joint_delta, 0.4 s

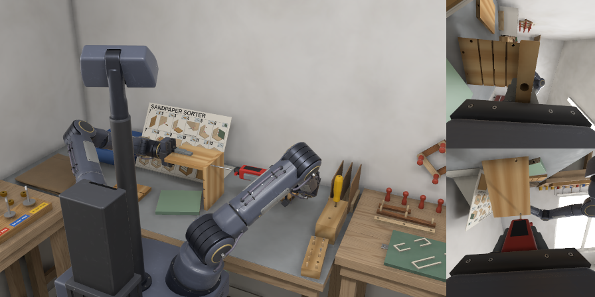R joints 27 47 12 85 56 84 48, 513 -132 185, 0 100 -2, -100 0 -1, 42. L joints 41 58 39 77 37 76 -28, 544 139 181, -1 -100 1, 0 1 100, 15. Torso joints 465. Base. Camera -900 -705 1019, 81 39 -43, 43 -90 0

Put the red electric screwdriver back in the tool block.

R484499506515510474501490 L492497501517504475500485 B500500500
